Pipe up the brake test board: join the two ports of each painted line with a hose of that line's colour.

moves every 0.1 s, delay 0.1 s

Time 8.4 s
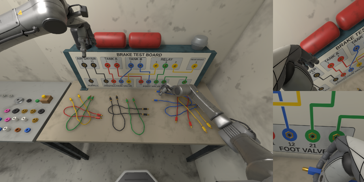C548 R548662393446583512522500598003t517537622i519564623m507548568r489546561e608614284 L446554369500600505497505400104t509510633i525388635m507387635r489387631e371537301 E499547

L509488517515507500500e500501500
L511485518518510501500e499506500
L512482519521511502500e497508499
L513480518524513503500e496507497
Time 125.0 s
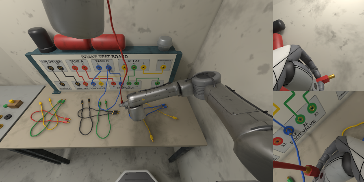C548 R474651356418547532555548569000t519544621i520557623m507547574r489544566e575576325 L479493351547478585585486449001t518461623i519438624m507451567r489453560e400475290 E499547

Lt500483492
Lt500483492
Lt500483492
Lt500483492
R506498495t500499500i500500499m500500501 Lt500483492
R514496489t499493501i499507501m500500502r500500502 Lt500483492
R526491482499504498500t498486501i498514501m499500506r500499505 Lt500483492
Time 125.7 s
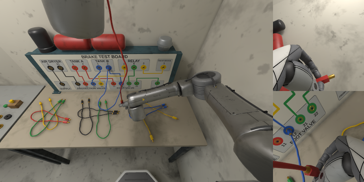C548 R475651355418548532555548569000t519543622i520558623m507547574r489544566e577576324 L479493351547478585585486449001t518461623i519438624m507451567r489453560e400475290 E499547

R536485478497508495500t498487500i498514501e519486500 Lt500483492
R542478478495511493500m500500502r500500503 Lt500483492
R543473482493513492500m500500501 Lt500483492
R541468488493514492500i500500499m500500501 Lt500483492
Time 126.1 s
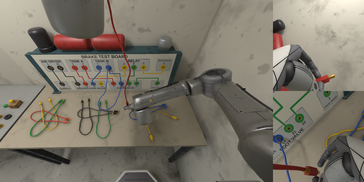C548 R488646348424553538564547561013t516530622i518572624m507547579r489543571e583571324 L479493351547478585585486449001t518461623i519438624m507451567r489453560e400475290 E499547

R539465495492515492500t500501500 Lt500483492
R536462500492515492500i500499500 Lt500483492
R532461504491515492500 Lt500483492
R528462507490515493500i500499500 Lt500483492
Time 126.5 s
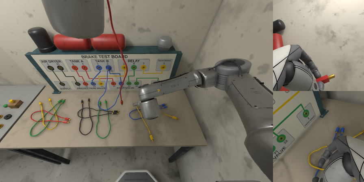C548 R506631345441567546581545539013t516530622i518572624m507547580r489544571e592556324 L479493351547478585585486449001t518461623i519438624m507451567r489453560e400475290 E499547

R524465510490515494500i500499500e506470499 Lt500483492
R520468511490515494500e503473501 Lt500483492
R515473510490515495500e498479501 Lt500483492
R510480507491513496500 Lt500483492
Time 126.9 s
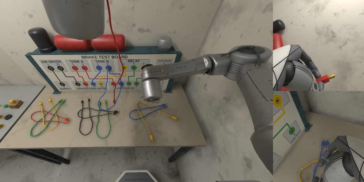C548 R516620349455577546589542517013t516530622i518572624m507547580r489544571e594548324 L479493351547478585585486449001t518461623i519438624m507451567r489453560e400476290 E499547

R505486505493510497500 Lt500483492
R502493502t500501500 Lt500483492
R500497501499502500500 Lt500483492
Lt500483492
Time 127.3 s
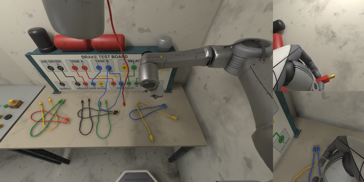C548 R519614351465583544592539500012t516530622i518572624m507547580r489544571e592543324 L479493351547478585585486449001t518461623i519438624m507451567r489453560e400475290 E499547

Lt500483492
Lt500483492
Lt500483492
R500499498 Lt500483492
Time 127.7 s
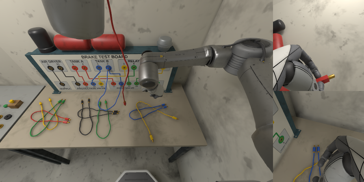C548 R519614351465583544592539500012t517531622i518572624m507547580r489544571e592544324 L479493351547478585585486449001t518461623i519438624m507451567r489453560e400475290 E499547

Lt500483492
R500499498 Lt500483492
Lt500483492
Lt500483492
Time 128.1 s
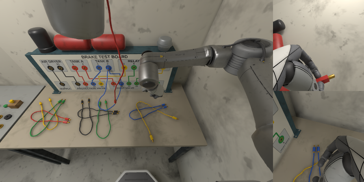C548 R519614351465583544592539500012t517531622i518572624m507547580r489544571e592544324 L479493351547478585585486449001t518461623i519438624m507451567r489453560e400475290 E499547

Lt500483492
Lt500483492
Lt500483492
Lt500483492
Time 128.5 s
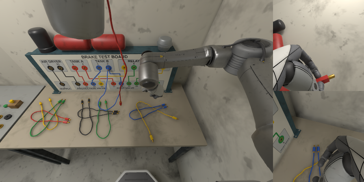C548 R519614351465583544592539500012t517531622i518572624m507547580r489544571e592544324 L479493351547478585585486449001t518461623i519438624m507451567r489453560e400475290 E499547

Lt500483492
Lt500483492
Lt500483492
Lt500483492
